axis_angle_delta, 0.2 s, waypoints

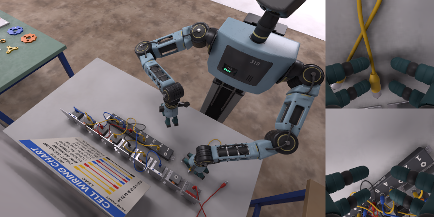R 393 -192 155, 0 0 -100, 71 71 0, 25, tips 19 -21 109, 19 21 109, -19 21 109, -19 -21 109. L 489 39 -3, 0 0 -100, 24 97 0, 25, tips 19 21 109, 19 -20 109, -19 -20 109, -19 20 109. Base. Camera 806 -30 930, -49 -24 -84, -52 85 6

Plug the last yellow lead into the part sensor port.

right position: 0.0 0.0 0.0; thumb: 0.0 -0.1 0.0; index: 0.0 0.0 0.0; middle: 0.0 0.0 0.0; ring: 0.0 -0.1 0.0
left position: 0.4 1.5 -0.2; rotation: 0.28 0.82 0.50 0.1; gripper: 2.6; thumb: 0.0 0.0 -0.1; index: 0.0 -0.1 0.0; middle: 0.0 -0.1 0.0; ring: 0.0 0.0 0.0
base: 0.0 0.0 0.0
